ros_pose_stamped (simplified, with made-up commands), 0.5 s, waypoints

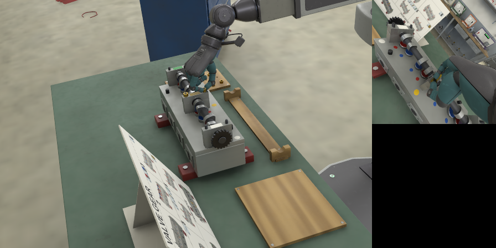R 706 -9 145, -2 0 -100, 93 35 -1, 0, tips 17 36 104, 19 59 104, 7 32 77, -8 29 69, -16 30 60. Base. Camera 1052 1185 850, -19 -81 -55, -95 30 -12
pose: {position: {x: 0.7061, y: -0.0090, z: 0.1448}, orientation: {x: -0.568, y: -0.823, z: 0.004, w: 0.006}}
gripper: {position: 0.0000}
thumb: {thumb_x: 0.0173, thumb_y: 0.0360, thumb_z: 0.1037}
index: {index_x: 0.0187, index_y: 0.0592, index_z: 0.1043}
middle: {middle_x: 0.0067, middle_y: 0.0323, middle_z: 0.0770}
ring: {ring_x: -0.0081, ring_y: 0.0286, ring_z: 0.0693}
little: {little_x: -0.0161, little_y: 0.0298, little_z: 0.0597}
base: {forward: 0.0000, left: 0.0000, turn_left: 0.000}

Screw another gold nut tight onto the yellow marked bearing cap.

pose: {position: {x: 0.7030, y: -0.0073, z: 0.1446}, orientation: {x: -0.907, y: -0.420, z: 0.003, w: 0.000}}
thumb: {thumb_x: 0.0177, thumb_y: 0.0413, thumb_z: 0.1011}
index: {index_x: 0.0197, index_y: 0.0524, index_z: 0.1007}
middle: {middle_x: 0.0068, middle_y: 0.0317, middle_z: 0.0716}
ring: {ring_x: -0.0081, ring_y: 0.0276, ring_z: 0.0653}
little: {little_x: -0.0166, little_y: 0.0309, little_z: 0.0576}
base: {forward: 0.0001, left: 0.0000, turn_left: 0.000}
